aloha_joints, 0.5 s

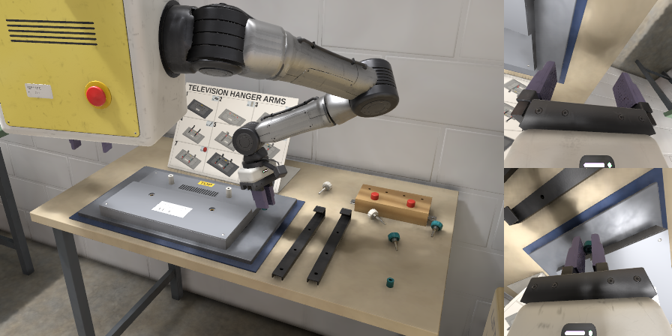R joints 62 50 -114 122 54 -80 24, 283 -263 901, -14 -25 -96, -87 50 0, 15. L joints 73 59 -109 115 66 -64 63, 400 299 959, 0 0 -100, 0 100 0, 94. Torso joints 503. Base. Camera -749 -486 1531, 87 22 -45, 24 -97 -1
[1.267, 1.034, -1.903, 2.004, 1.145, -1.117, 1.097, 1.00, 1.078, 0.869, -1.992, 2.121, 0.941, -1.398, 0.414, 0.16, 0.503, 0.000, 0.000, 0.000]

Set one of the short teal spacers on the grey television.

[1.266, 1.034, -1.903, 2.004, 1.145, -1.116, 1.097, 1.00, 1.035, 0.544, -1.911, 2.015, 1.026, -1.514, 0.587, 0.00, 0.503, 0.000, 0.000, 0.000]
